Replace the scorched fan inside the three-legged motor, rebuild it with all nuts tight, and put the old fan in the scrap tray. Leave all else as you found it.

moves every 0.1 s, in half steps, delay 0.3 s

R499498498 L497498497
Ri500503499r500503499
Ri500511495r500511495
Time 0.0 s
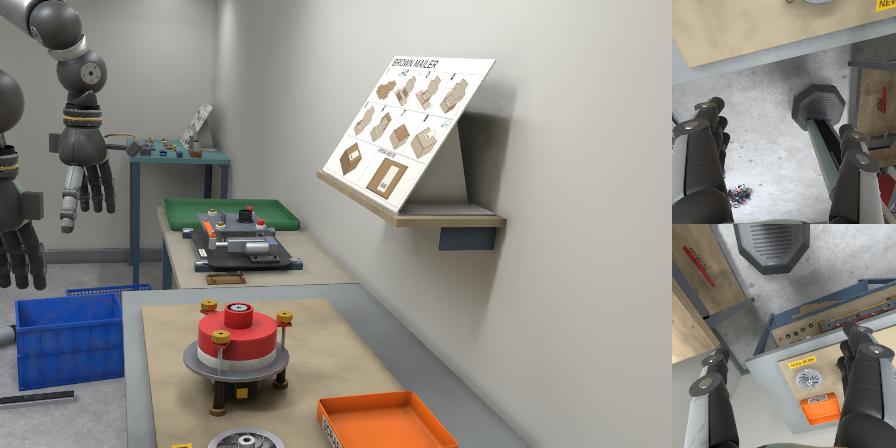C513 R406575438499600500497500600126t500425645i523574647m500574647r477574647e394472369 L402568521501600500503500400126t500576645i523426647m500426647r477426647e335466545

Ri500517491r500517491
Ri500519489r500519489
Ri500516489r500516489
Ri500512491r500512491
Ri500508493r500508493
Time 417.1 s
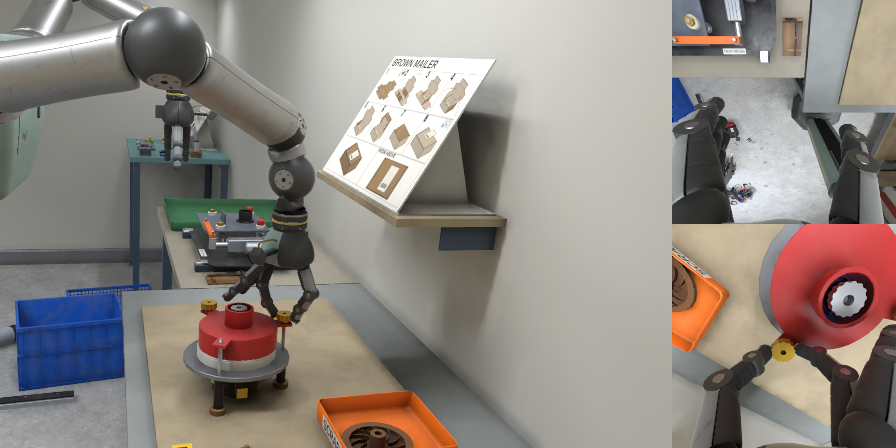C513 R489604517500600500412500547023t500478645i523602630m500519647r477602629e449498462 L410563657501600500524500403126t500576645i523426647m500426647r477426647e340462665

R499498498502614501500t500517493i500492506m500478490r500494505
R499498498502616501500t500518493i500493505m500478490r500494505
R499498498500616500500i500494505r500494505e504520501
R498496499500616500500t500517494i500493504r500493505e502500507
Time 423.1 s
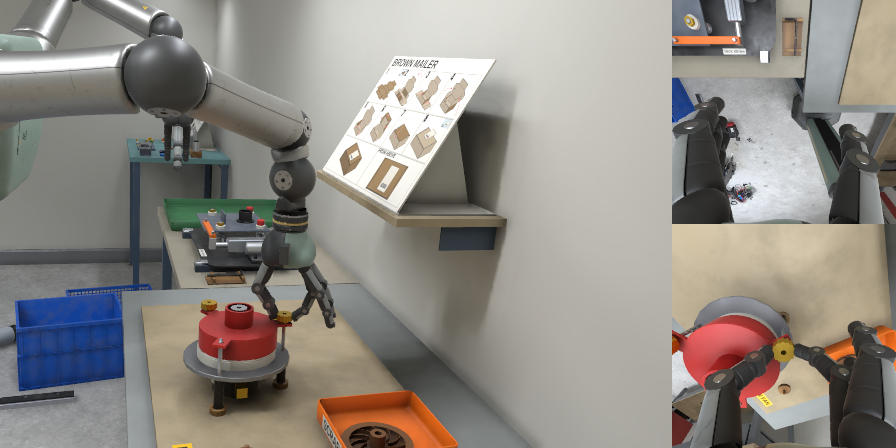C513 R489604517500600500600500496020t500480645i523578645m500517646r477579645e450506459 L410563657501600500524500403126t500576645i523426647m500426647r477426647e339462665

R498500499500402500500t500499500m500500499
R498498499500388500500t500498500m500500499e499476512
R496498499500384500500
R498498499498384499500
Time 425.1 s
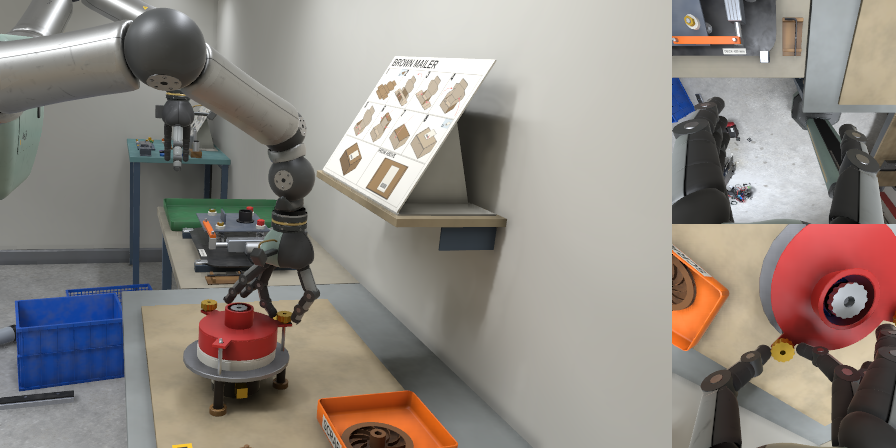C513 R489604517500600500410500543027t500476645i523602630m500521647r477597634e449498462 L410563657501600500524500403126t500576645i523426647m500426647r477426647e339462665

R498500499501550498500t500514494i500496503m500478490r500498502
R499500498500570500500t500524490i500494505m500468483r500494505
R499498498502578501500t500525489i500494505m500467481r500494505
R499498498502580501500i500494505m500466481r500494505
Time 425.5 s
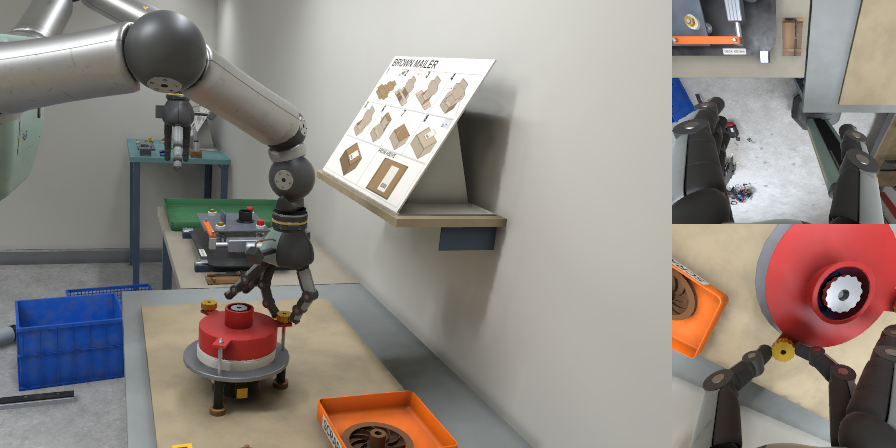C513 R489604517501600500418500558022t500478645i523603629m500517646r477602630e449500461 L410563657501600500524500403126t500576645i523426647m500426647r477426647e339462665

R499498498500580500500i500494505r500494505
R499498498500576500500i500493505r500493505e503512503
R499498498501566498500i500494504
R499496498501558498500
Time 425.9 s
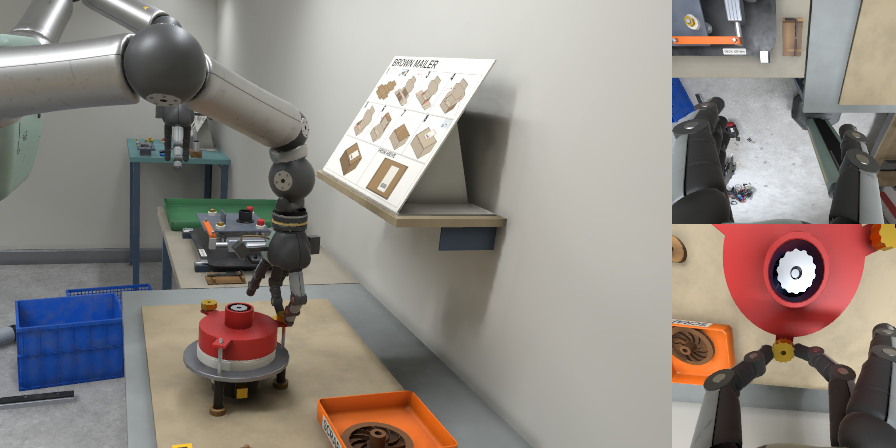C513 R489604517500600500464500593019t500480644i523595635m500517646r477596635e450504460 L410563657501600500524500403126t500576645i523426647m500426647r477426647e339462665

R499498498500552500500i500496502r500496502e502502507
R499498498500550500500i500496502r500496502e501488511
R499496498500550500500i500496502r500496502
R499496498502550501500i500495503r500495503
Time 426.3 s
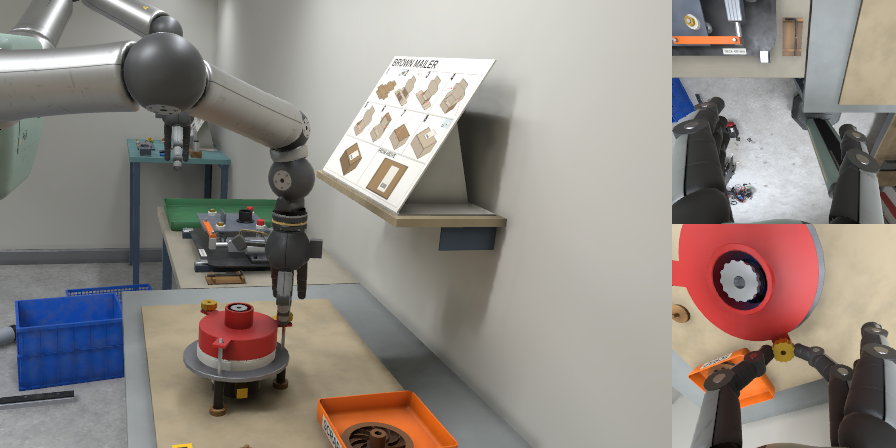C513 R489604517500600500512500599019t500480644i523588640m500517646r477589640e450506459 L410563657501600500524500403126t500576645i523426647m500426647r477426647e339462665

R499498498502550499500
R499498498501550498500e501504502
R499496498500550500500e501488511
R499498498500550500500
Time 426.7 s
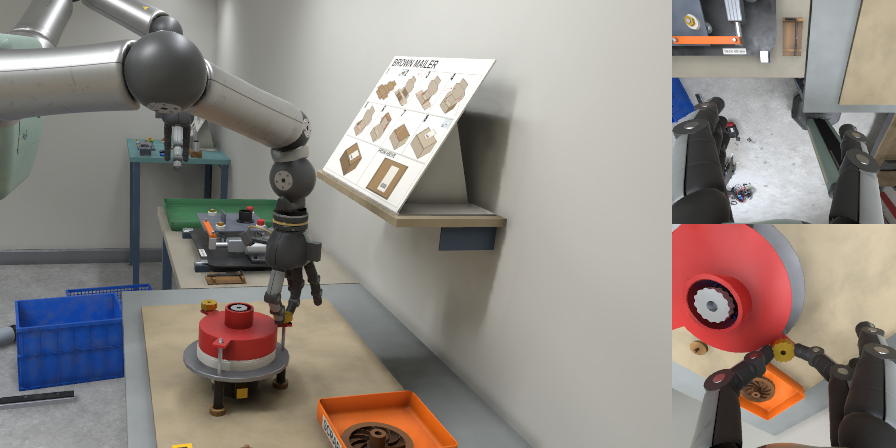C513 R489604517500600500548500588019t500480644i523583643m500517646r477584643e450506459 L410563657501600500524500403126t500576645i523426647m500426647r477426647e339462665

R499498498500536500500
R499496498500524500500
R499498498500496500500
hold
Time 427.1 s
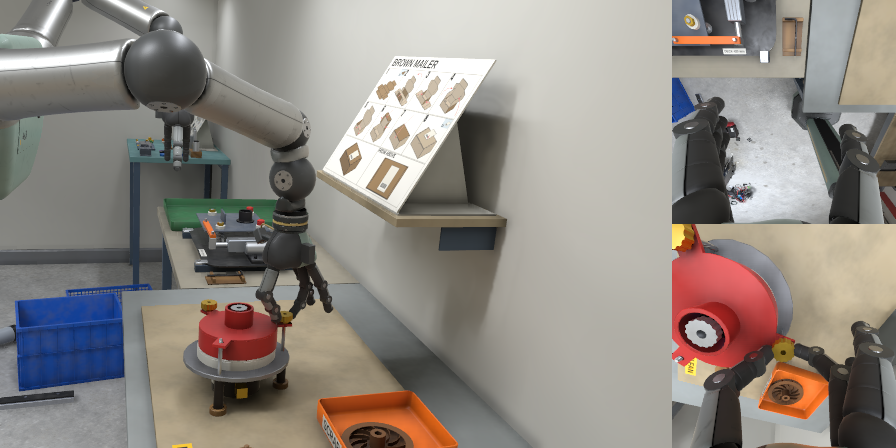C513 R489604517500600500576500565019t500480644i523581644m500517646r477582644e450506459 L410563657501600500524500403126t500576645i523426647m500426647r477426647e339462665

hold
hold
hold
R499498498500514500500t500526487m500462477
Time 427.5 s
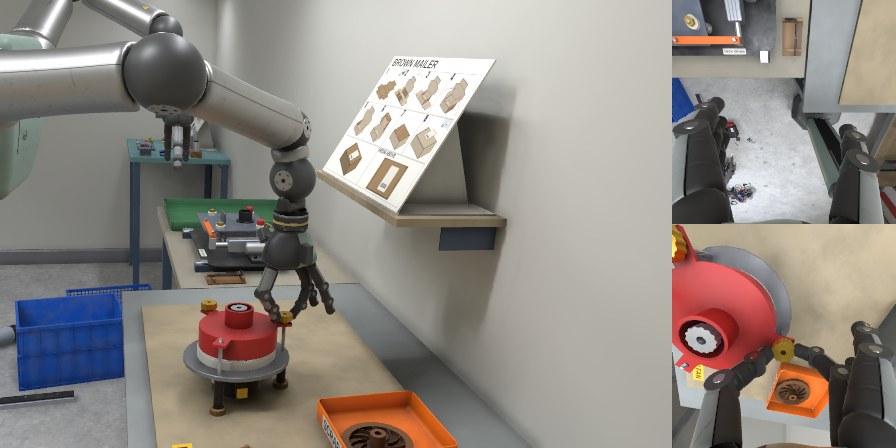C513 R489604517500600500576500565019t500480644i523581644m500517646r477582644e450506459 L410563657501600500524500403126t500576645i523426647m500426647r477426647e339462665

R499498498500526500500t500528486m500459475
R499498498500526500500t500529485m500459474
R499498498501520498500
R499498498501512498500
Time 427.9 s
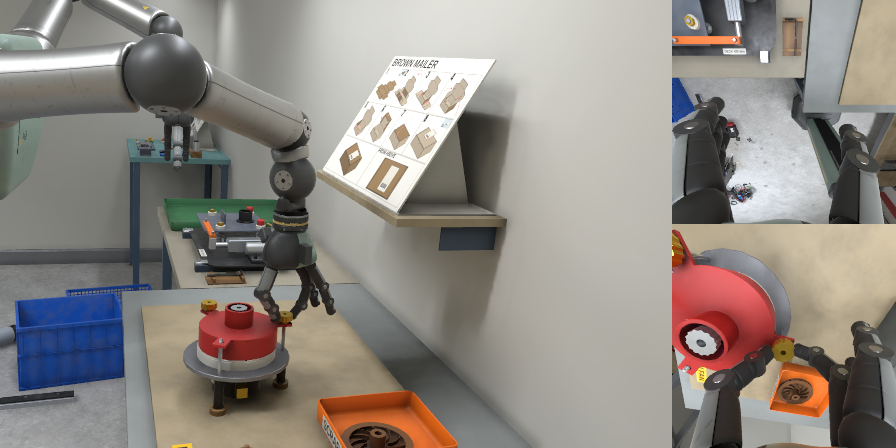C513 R489604517500600500582500557019t500480644i523581644m500517646r477582644e450506459 L410563657501600500524500403126t500576645i523426647m500426647r477426647e339462665

hold
hold
Rt500522490m500467482e502494509
R499496498t500508498m500488496e500484508
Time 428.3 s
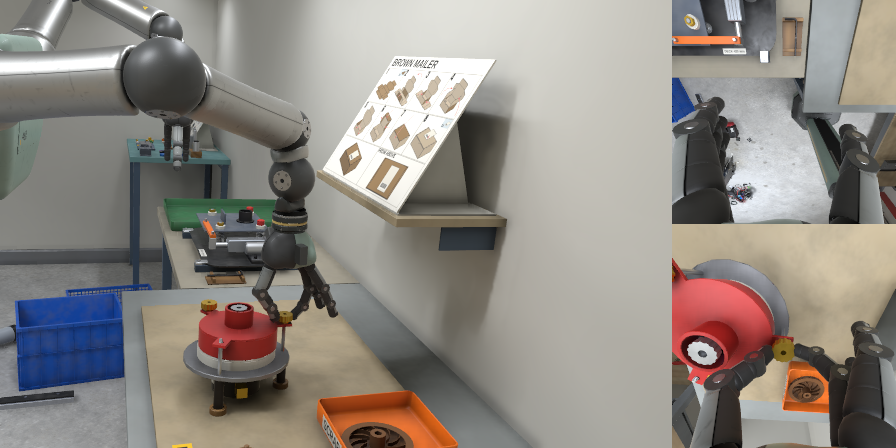C513 R489604517501600500587499549019t500480644i523581644m500517646r477582644e450507459 L410563657501600500524500403126t500576645i523426647m500426647r477426647e340462665

Rt500499500m500500501e500484508
R499496498m500501500
R499494498t500500499
R499490498t500500499m500500499
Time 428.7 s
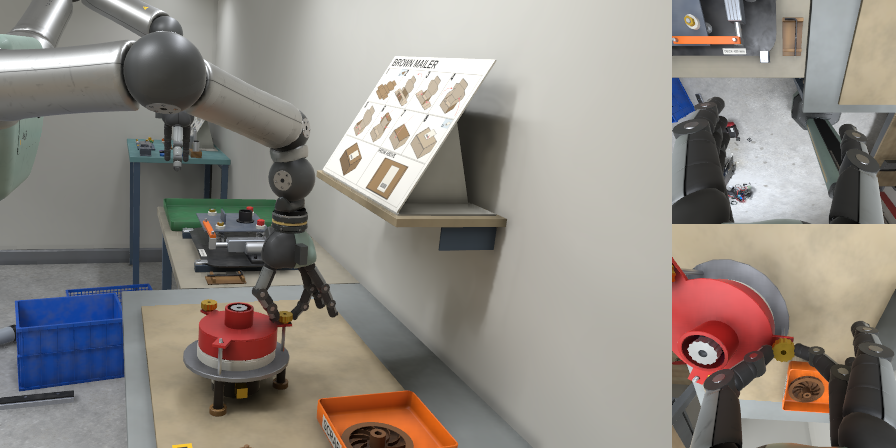C513 R489604517501600500587499549021t500479644i523581644m500518647r477582644e450504460 L410563657501600500524500403126t500576645i523426647m500426647r477426647e340462665

R496472499t500498499m500502499
R495456505500496500500t500493500i500507496m500508500r500507496
R494462529500468500500t500489501i500512493m500511500r500512493e502472530
R492480560499434502500t500487501i500515490m500512500r500512492e510474561
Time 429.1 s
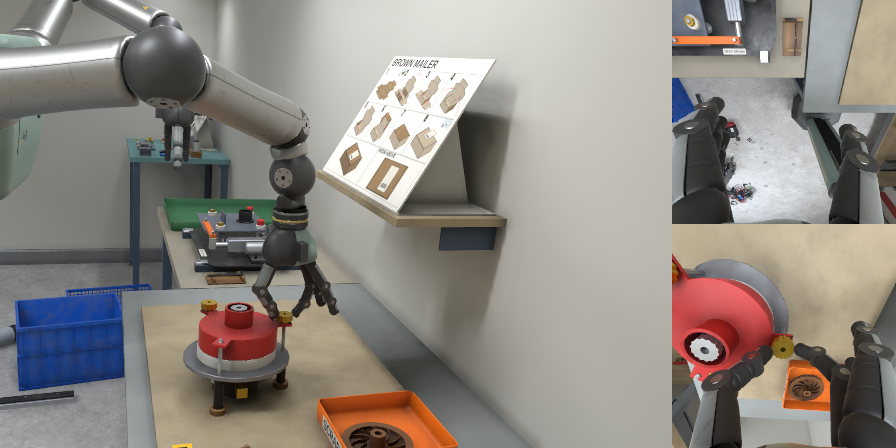C513 R489600517501600500587499549025t500477644i523581644m500520646r477582644e449503459 L410563657501600500524500403126t500576645i523426647m500426647r477426647e340462665

R491500585499412502500t500487501i500513490m500512500r500509493e515484581
R489518592498402499500t500489500m500510500e515500587
R488530596498396499500t500493500i500507494r500506496e513512593
R488534594500396500500m500504500e508514596
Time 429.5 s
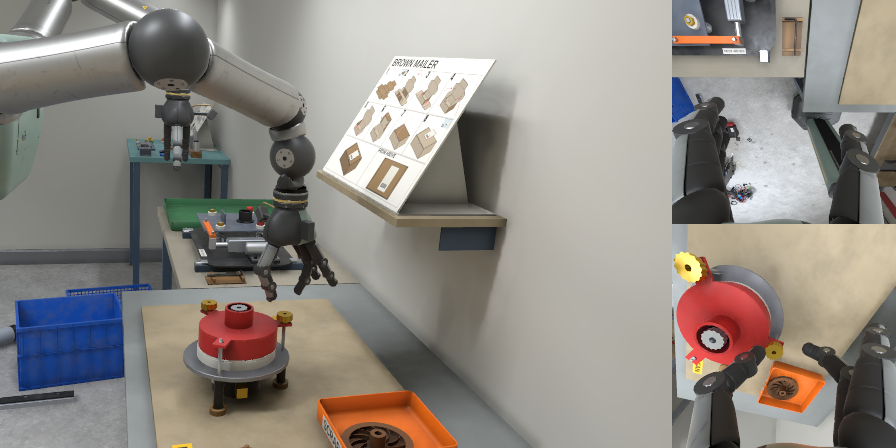C513 R488597531500600500551500586053t500464645i523595636m500534646r477592638e451498469 L410563657501600500524500403126t500576645i523426647m500426647r477426647e340462665

R488536596500396500500i500506495e501512600
R486538594500396500500i500505495r500506494e494510604
R488540596500394500500r500506495
R490542595501396498500i500503497
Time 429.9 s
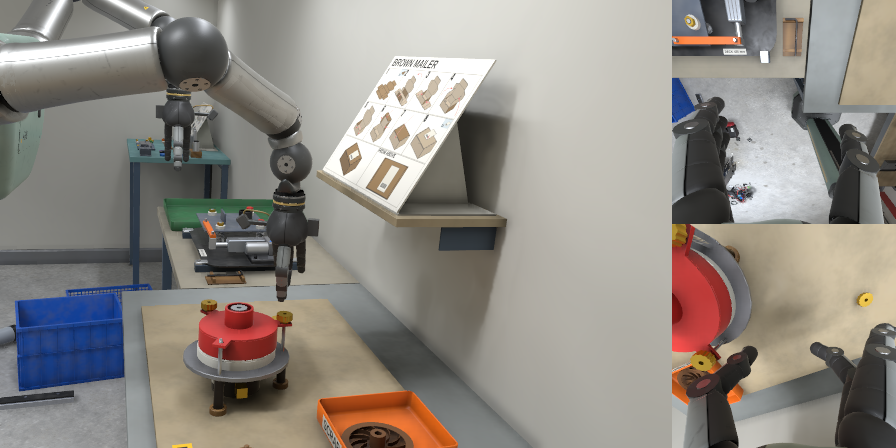C513 R485605552500600500474500597062t500459645i523599632m500539646r477597634e452500490 L410563657501600500524500403126t500576645i523426647m500426647r477426647e340462665

R489546592500396500500i500502498e481550598
R489548590500398500500e475566597
R490546580501412498500e472572584
R490544566501426498500e469568574
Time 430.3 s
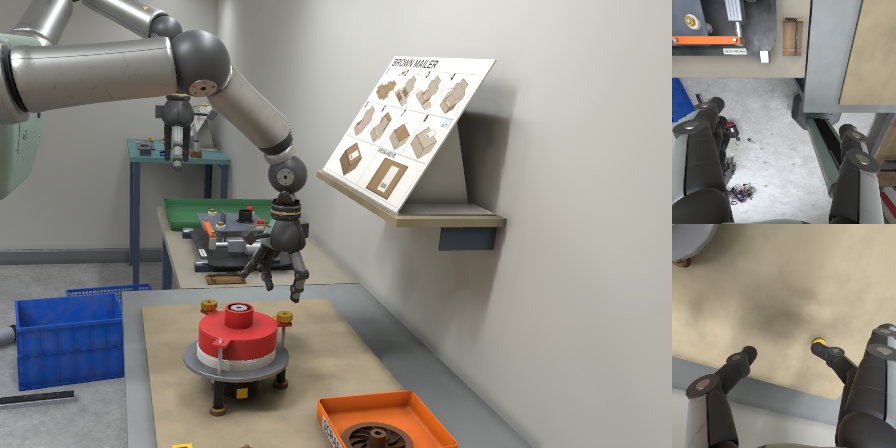C513 R483614571500600499418500557063t500459645i523599632m500539646r477603629e449506513 L410563657501600500524500403126t500576645i523426647m500426647r477426647e340462665

R493540540500450500500i500502498e470560556
R495532519500474500500e478548535
R497516503501490498500e490526514
Ri500502498
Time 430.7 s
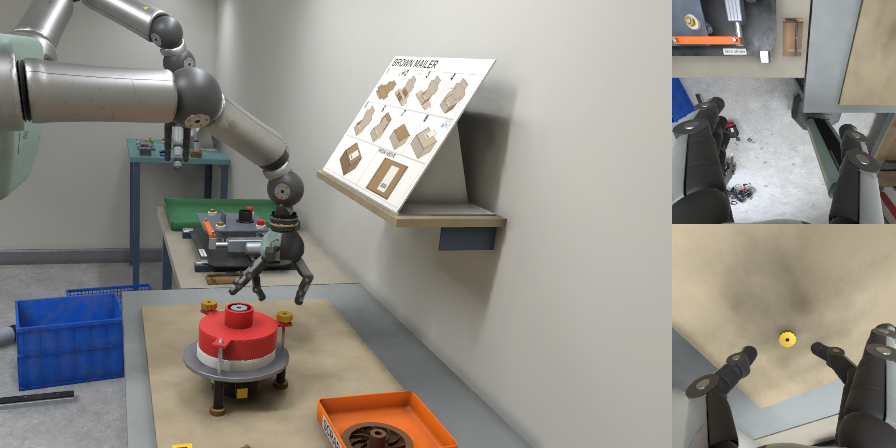C513 R482625587500600500400500505063t500459645i523597634m500539646r477603629e443520529 L410563657501600500524500403126t500576645i523426647m500426647r477426647e340462665

hold
Ri500504497
hold
Ri500505496
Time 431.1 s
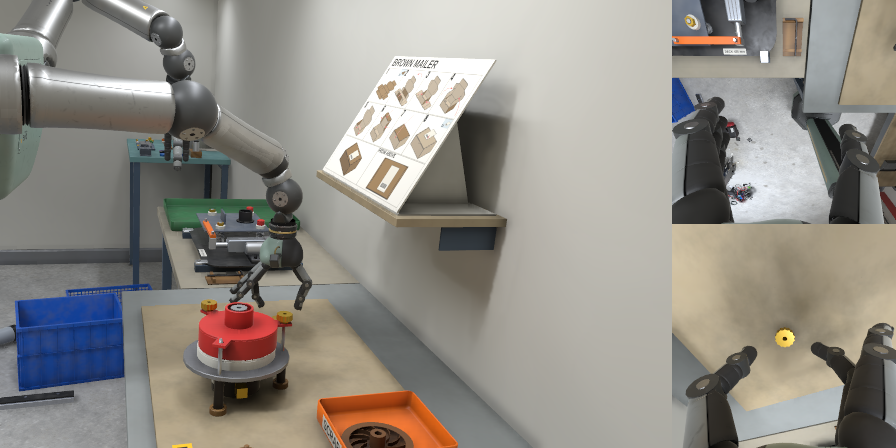C513 R482626587500600500400500502063t500459645i523595635m500539646r477603629e442522530 L410563657501600500524500403126t500576645i523426647m500426647r477426647e340462665

Ri500504496
Ri500504496
hold
Ri500503498
hold
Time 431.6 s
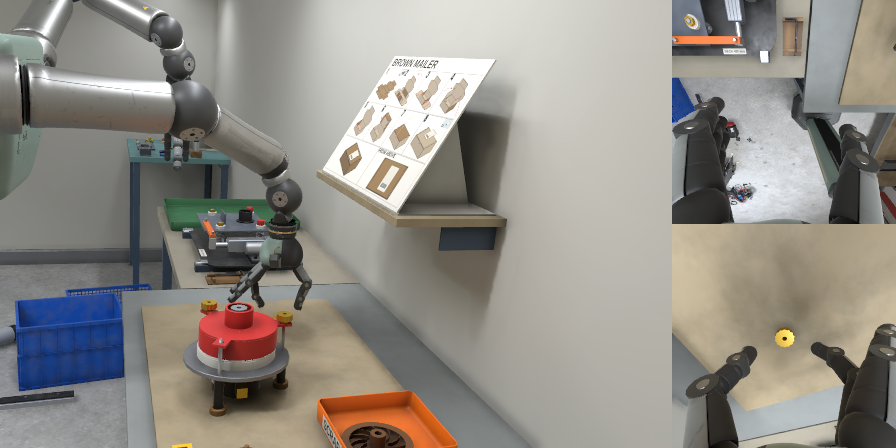C513 R482626587500600500400500502063t500459645i523599633m500539646r477603629e442522530 L410563657501600500524500403126t500576645i523426647m500426647r477426647e340462665

R497498495i500504496
Ri500502498
hold
hold
R497514495500504500500t500503500m500497500
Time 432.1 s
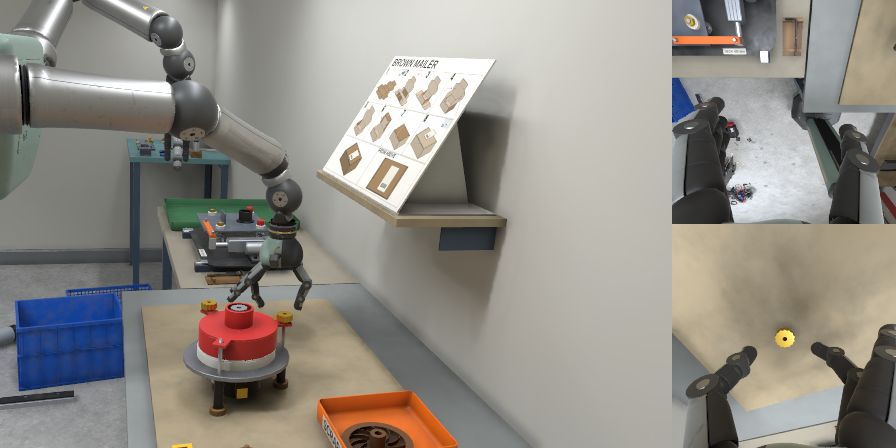C513 R482626587500600500400500502063t500459645i523602630m500539646r477603629e442522530 L410563657501600500524500403126t500576645i523426647m500426647r477426647e340462665

R494530492500506500500t500507500m500493500e494538507
R493534494t500510500m500490500
R497526495500502500500t500512500m500489500
R497516497t500512500m500488500
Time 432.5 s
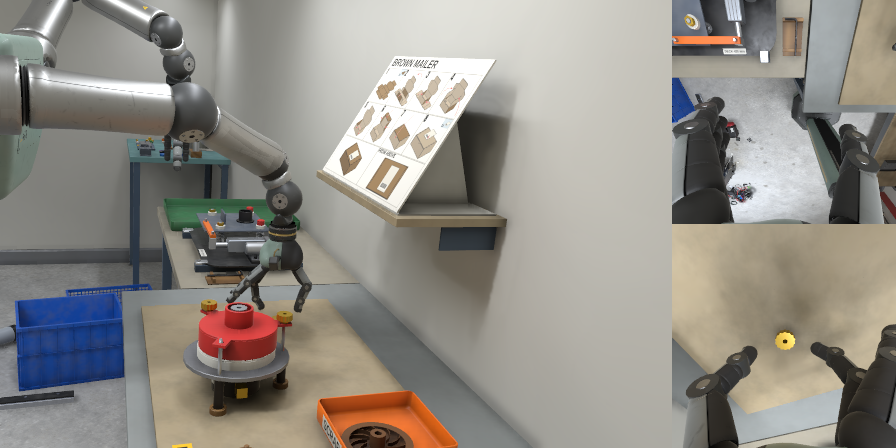C513 R481630587500600500400500504058t500461645i523602629m500537646r477603629e442526530 L410563657501600500524500403126t500576645i523426647m500426647r477426647e340462665

R497508497t500512500m500488500
R497502497t500512500m500489500
Rt500503499m500497499
Rt500507498i500497503m500490497r500497502
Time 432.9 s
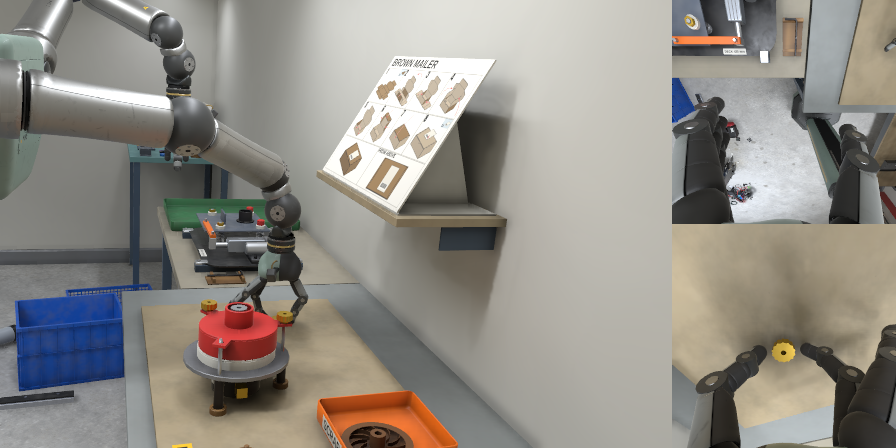C513 R481634586500600500400500505032t500474645i523602629m500523646r477603629e441529531 L410563657501600500524500403126t500576645i523426647m500426647r477426647e340462665

Rt500512496i500494505m500482493r500494505
Rt500515495i500494505m500479492r500494505
Ri500494505r500494505
Rt500514495i500494505m500479492r500494505
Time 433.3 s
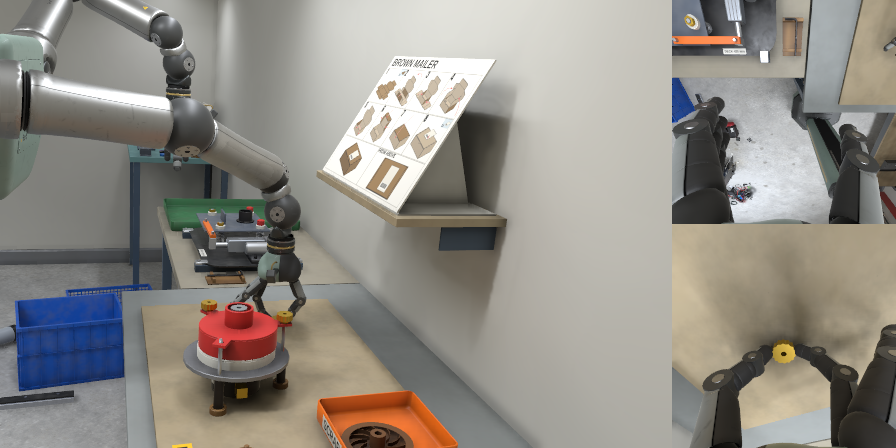C513 R481634586500600500400500505021t500479644i523600631m500518646r477600631e441530531 L410563657501600500524500403126t500576645i523426647m500426647r477426647e340462665

Ri500493505r500493505
R497496495r500493505
R497486495
R498472493500498500500i500496503r500496503
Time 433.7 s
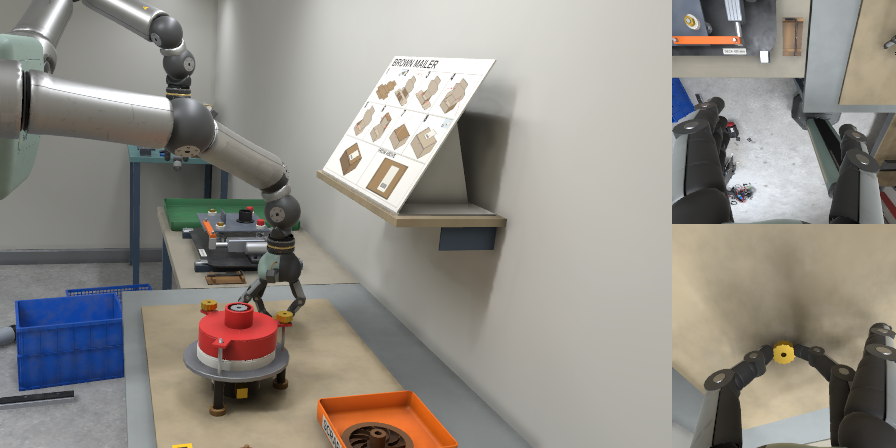C513 R481634586500600500400500505020t500480644i523593638m500517646r477593637e441529531 L410563657501600500524500403126t500576645i523426647m500426647r477426647e340462665

R495452482500488500500i500495503
R491432464500476500500i500497502r500499500
R488420439500458500500r500501499
R484418415500440500500
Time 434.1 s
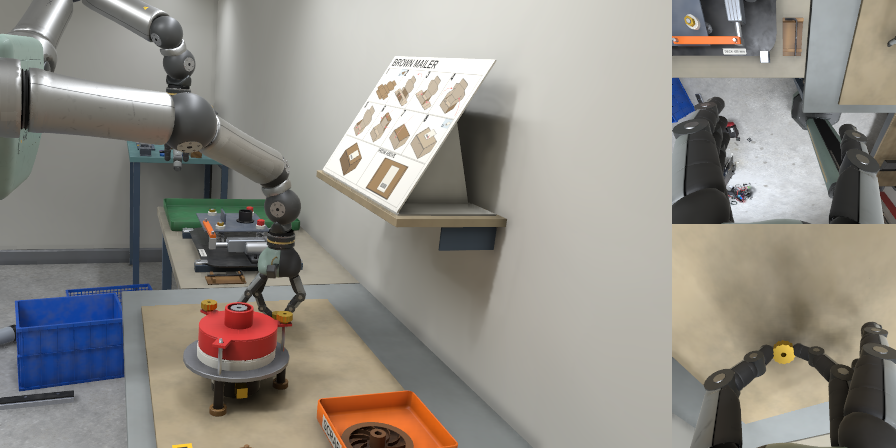C513 R481629585500600500400500502020t500480644i523587641m500517646r477588641e443525527 L410564657501600500524500403126t500576645i523426647m500426647r477426647e340462665

R482420401499430502500
R481424397499424502500
R480430393499420502500
R481436391498418501500e489422406
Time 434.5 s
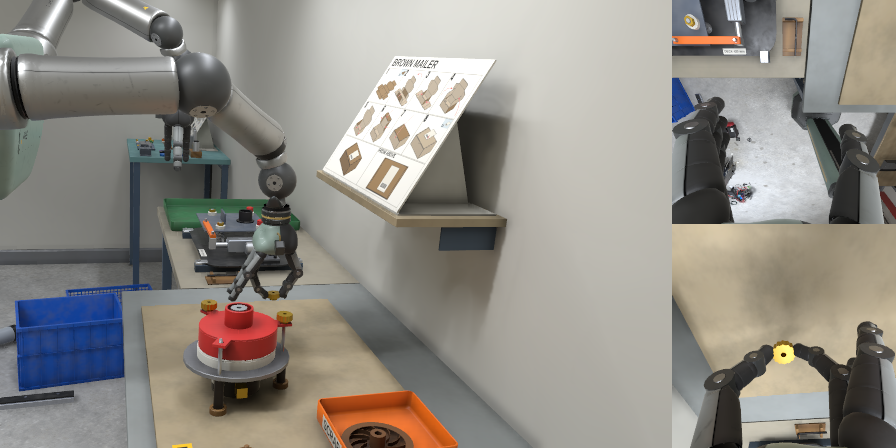C513 R478611569501600500408501461020t500480644i523586642m500517646r477584643e451506506 L410563657501600500524500403126t500576645i523426647m500426647r477426647e339462665

R479440388498416501500e478422407
R478444386498416501500e476444400
R479446382498412501500e477472383
R480452380498410501500e473488380
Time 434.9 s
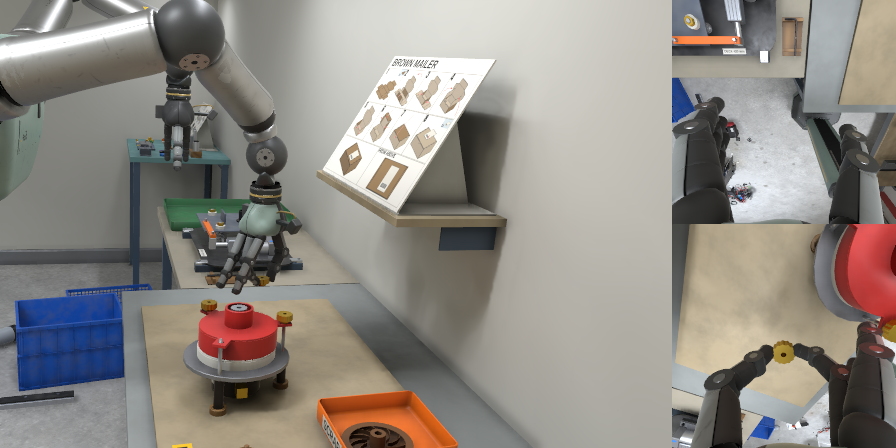C513 R475597546501600500447501415020t500480644i523586642m500517646r477584643e449488483 L410563657501600500524500403126t500576645i523426647m500426647r477426647e339462665

R480458378498410501500e464492384
R481464376498408501500e457500386
R478478378498406501500
R479494382498408501500
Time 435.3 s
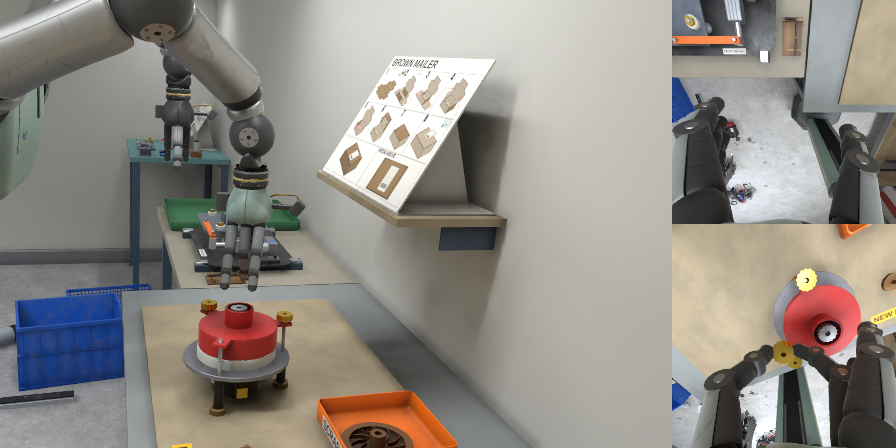C513 R471587520501600500512500401020t500480644i523586642m500517646r477584643e442483457 L410563657501600500524500403126t500576645i523426647m500426647r477426647e340462665

R481520403498424501500
R486542430499444502500
R494546461500470500500e495540472
R498538485498488499500e508538488
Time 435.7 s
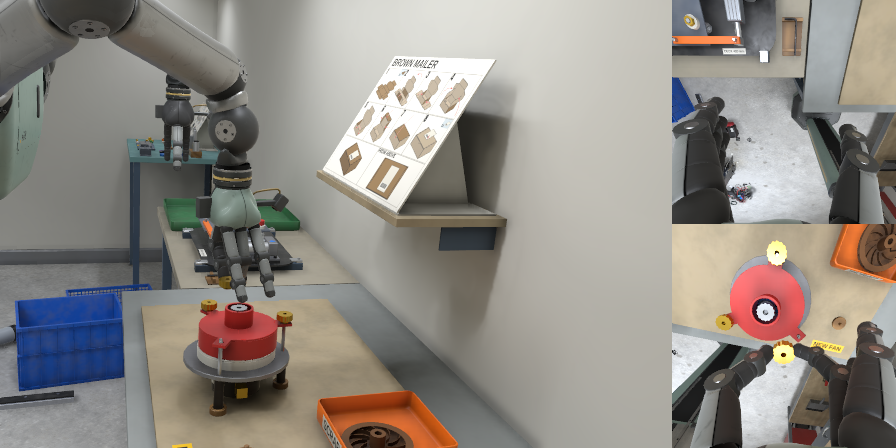C513 R467586495500600500569500428020t500480644i523586642m500517646r477584643e431486435 L410563656501600500524500403126t500576645i523426647m500426647r477426647e340462665

R499520498e510518503
Re505500505
hold
hold
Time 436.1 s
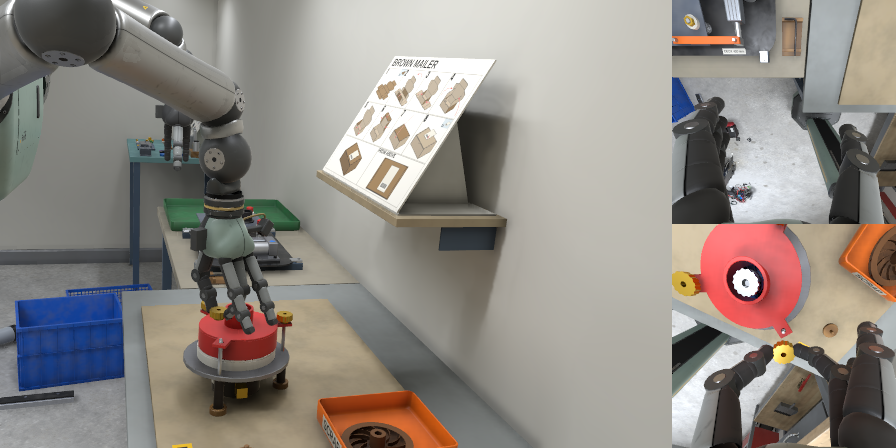C513 R466594490500600500579500439020t500480644i523586642m500517646r477584643e431493431 L411563656501600500524500403126t500576645i523426647m500426647r477426647e340462665

hold
hold
hold
hold
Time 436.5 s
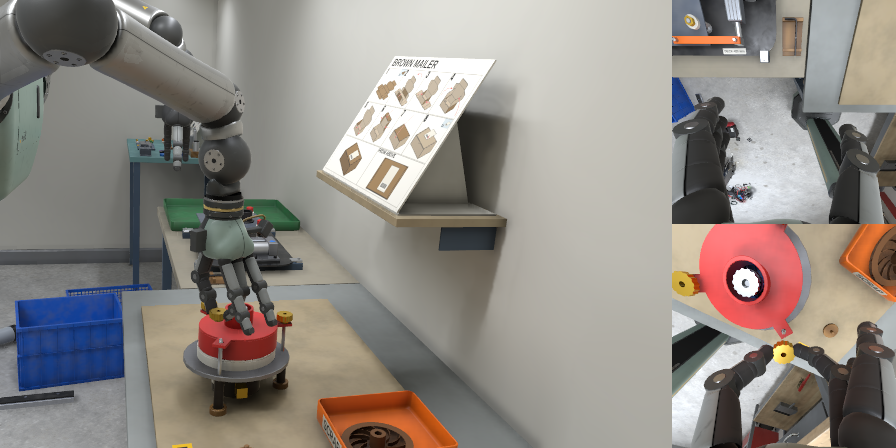C513 R466594490500600500579500438020t500480644i523586642m500517646r477584643e431492431 L410563657501600500524500403126t500576645i523426647m500426647r477426647e340462665

R498498501
R497498503
hold
hold
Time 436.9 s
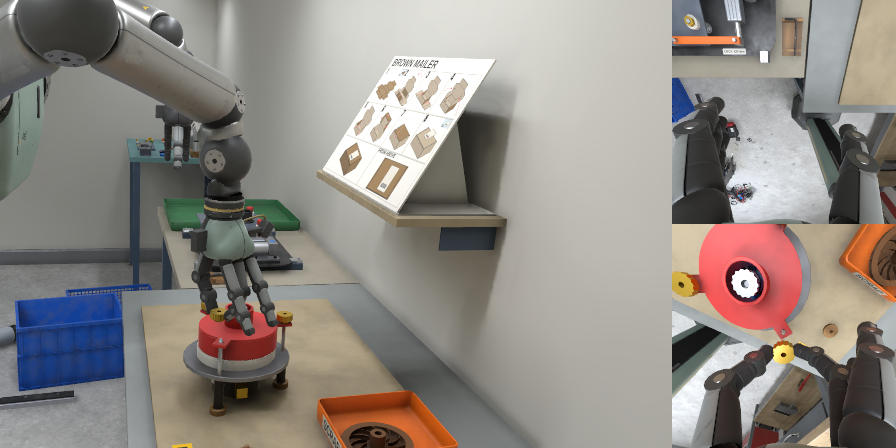C513 R466594490500600500579500438020t500480644i523586642m500517646r477584643e431492431 L410563657501600500524500403126t500576645i523426647m500426647r477426647e340462665

hold
R500516500
R501532502e515524506
R501534502e514530502
R500526500e510524501
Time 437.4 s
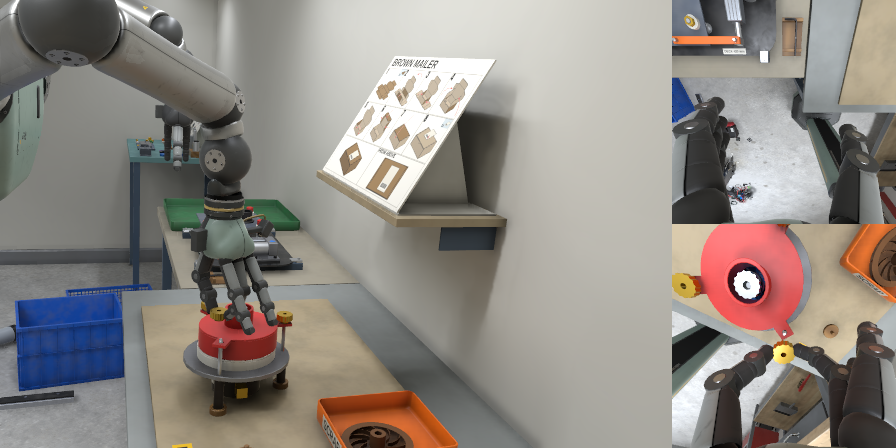C513 R466594491500600500579500438020t500480644i523586642m500517646r477584643e432493432 L410563657501600500524500403126t500576645i523426647m500426647r477426647e340462665

R501516498
R499510498
R496506499
R496504499
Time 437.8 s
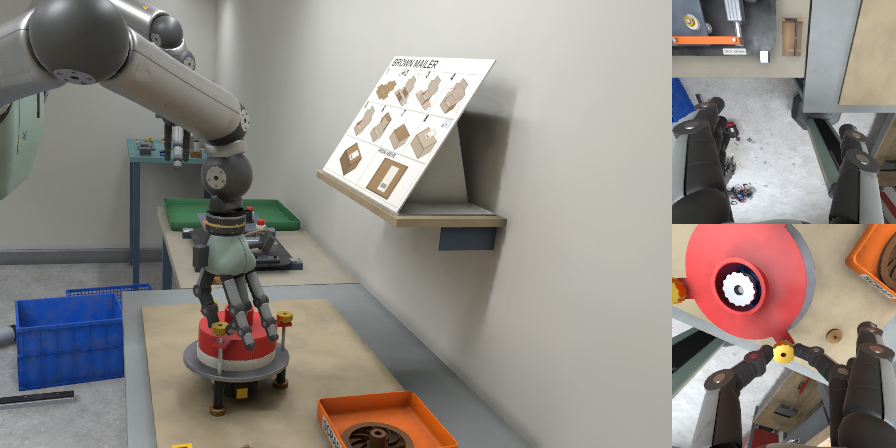C513 R467601491500600500579500438020t500480644i523586642m500517646r477584643e434498432 L411563657501600500524500403126t500576645i523426647m500426647r477426647e340462665

R496504499
R496502499
hold
hold
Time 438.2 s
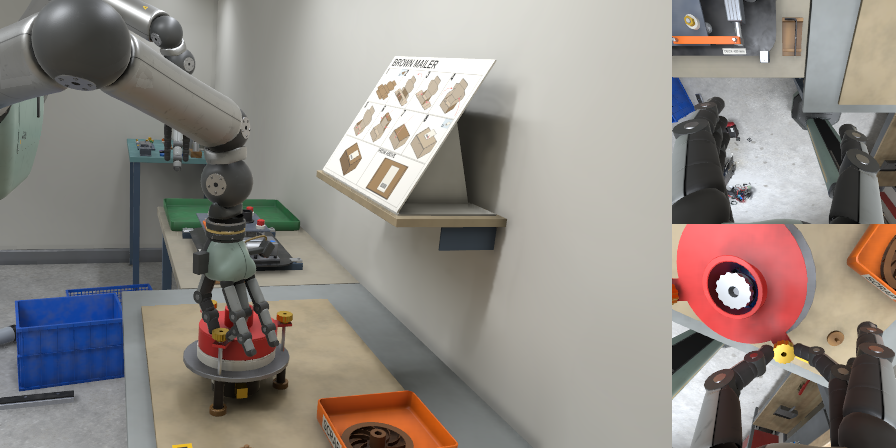C513 R467603491500600500579500438020t500480644i523586642m500517646r477584643e434498432 L410563657501600500524500403126t500576645i523426647m500426647r477426647e340462665

R496502499500516500500t500514495m500478490
R497502497500534500500
R497502497502552501500
R497502497502568501500
R497502497502590501500
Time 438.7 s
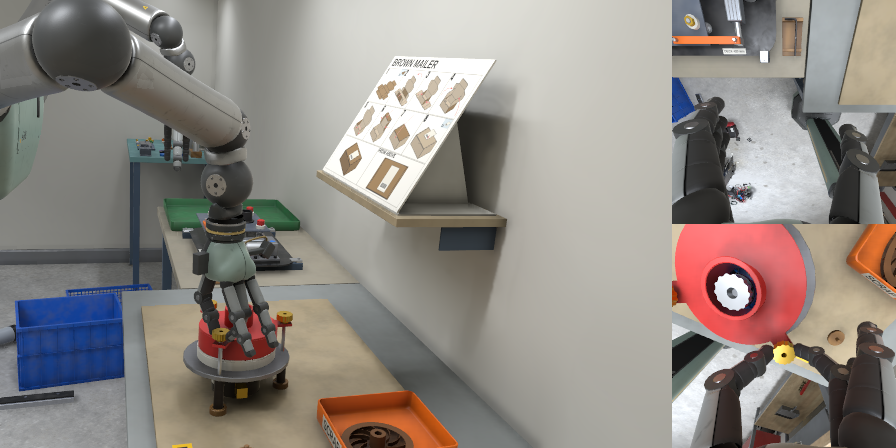C513 R467603491501600500573499432019t500480644i523586642m500517646r477584643e434499432 L410563657501600500524500403126t500576645i523426647m500426647r477426647e340462665

R497502497502610501500e502508501
R495502496500618500500
R494500498500620500500
R494502498502616501500
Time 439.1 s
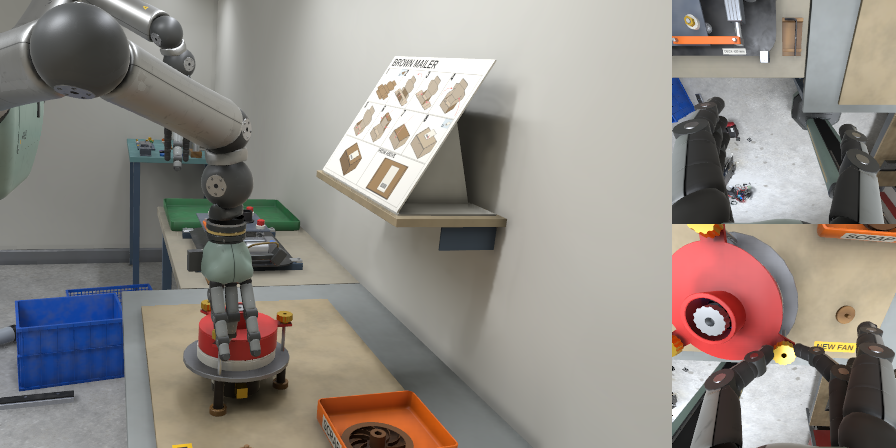C513 R467603491500600500525500403019t500480644i523586642m500517646r477584643e434501431 L410563656501600500524500403126t500576645i523426647m500426647r477426647e340462665

R494502498502616501500e501510498
R494500500502618501500
R496500501502620501500
R496500501502618501500e502508501
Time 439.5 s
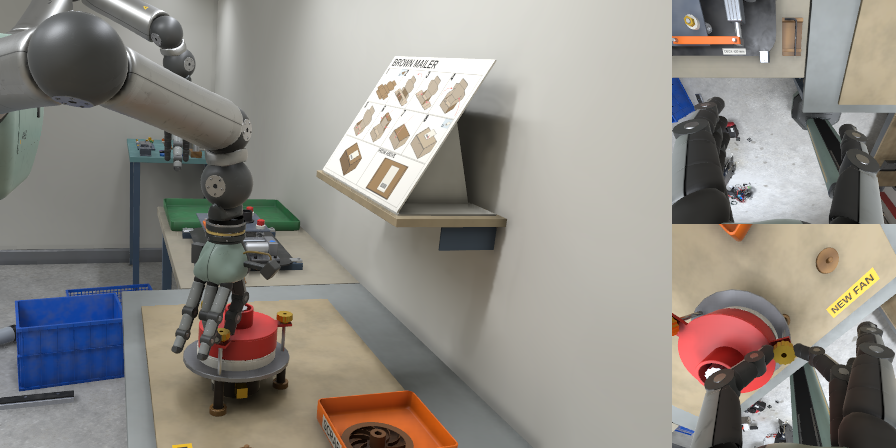C513 R467603490500600500433500426019t500480644i523586642m500517646r477584643e434504430 L410563656501600500524500403126t500576645i523426647m500426647r477426647e340462665

R495500503501618498500
R497498503501618498500
R497498503502618501500
R499496504502618501500e502502501
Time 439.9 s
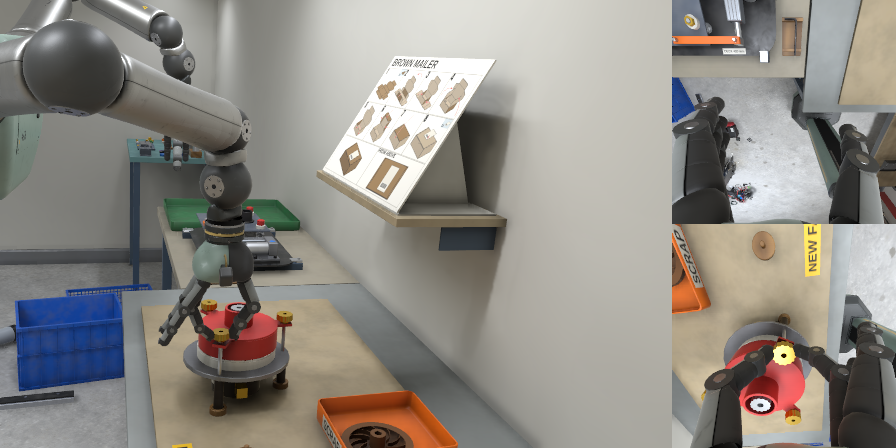C513 R466603490500600500400500494019t500480644i523586642m500517646r477584643e434505429 L410563656501600500524500403126t500576645i523426647m500426647r477426647e340462665

R499496504502610499500e502486507
R499496502501568498500
hold
hold
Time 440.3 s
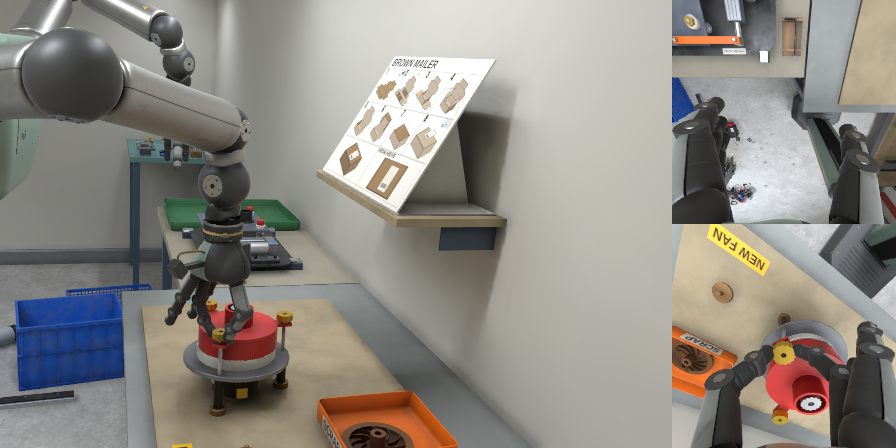C513 R466603490500600500432500573019t500480644i523586642m500517646r477584643e433506429 L410563656501600500524500403126t500576645i523426647m500426647r477426647e340462665

hold
hold
R502494501
R502492501
hold
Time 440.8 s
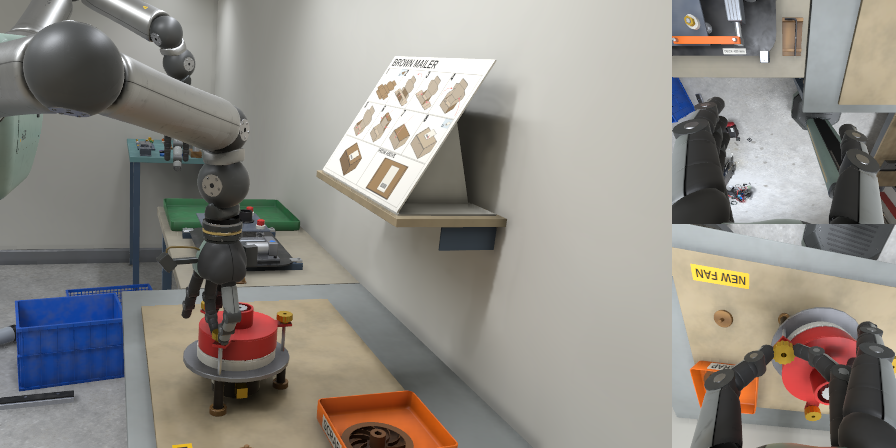C513 R466603490500600500448500585019t500480645i523586642m500517646r477584643e434505429 L410563656501600500524500403126t500576645i523426647m500426647r477426647e340462665

R500498500
hold
hold
R500498500500500500500
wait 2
R502498501501496498500t500509497m500486495r500503498
R503498503501490498500t500502499m500497499r500501500
R503498503501478498500t500499500m500501500
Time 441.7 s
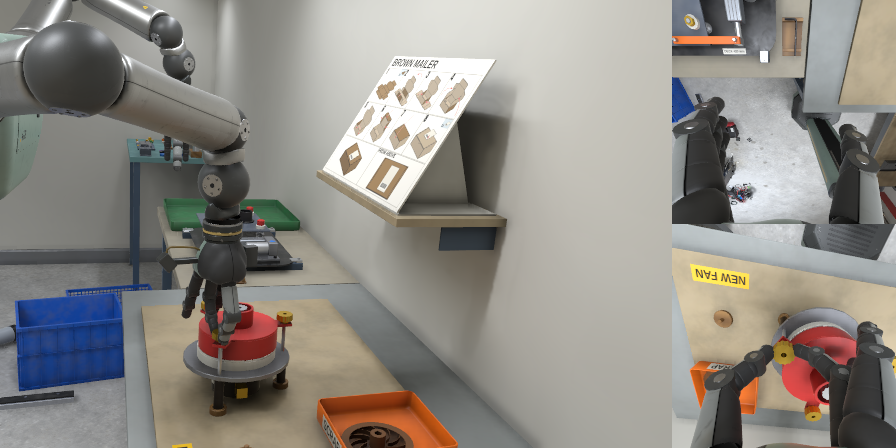C513 R466603490500600500448500585019t500480645i523586642m500517646r477584643e434506429 L410563656501600500524500403126t500576645i523426647m500426647r477426647e340462665

R505498504500462500500
R503498503500430500500t500499500
R499498502498402499500m500500499r500499501e503490505
R496498499498390499500t500497500i500503498m500502500r500503498
